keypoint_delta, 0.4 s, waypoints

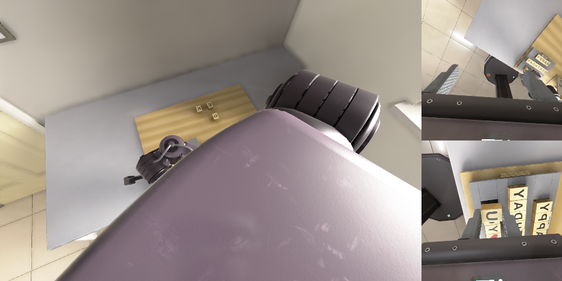R -170 685 176, -5 99 11, -38 -13 91, 33. L -499 218 103, 0 100 0, 64 0 77, 110. Base. Head -50 64. Camera 760, 0 90 44, 100 0 0

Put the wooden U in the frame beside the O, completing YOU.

R500510500496498512506501489 L500500500 B500500500 E501500
